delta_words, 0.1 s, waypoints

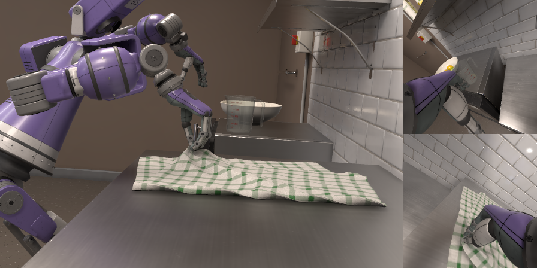R -5 192 1102, 2 100 0, 98 -2 -17, 0, tips 15 42 125, 22 52 126, 2 49 125, -13 47 122. L -28 71 1691, 0 100 0, -75 0 -66, 96, tips 15 12 123, 21 -106 124, 4 -106 125, -13 -107 122. Camera 1144, 1 15 99, 100 -6 0

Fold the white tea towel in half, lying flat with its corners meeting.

R left 2 up 8 near 1t505535481i497477489m503491495r500501500 L right 0
